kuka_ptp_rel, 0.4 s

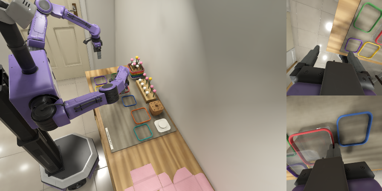R joints 93 1 64 62 -51 -81 87, 554 31 54, 1 0 -100, -11 -99 0, 4. L joints 156 38 0 102 -25 -67 27, 481 400 191, 0 0 -100, 0 -100 0, 94. Torso joints 754. Base. Camera 184 -753 989, 40 54 -74, 87 -48 12

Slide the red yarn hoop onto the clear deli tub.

R: PTP_REL {A1 0.03, A2 0.10, A3 -0.06, A4 0.20, A5 -0.04, A6 0.05, A7 0.06}
R: GRIP(14.1)
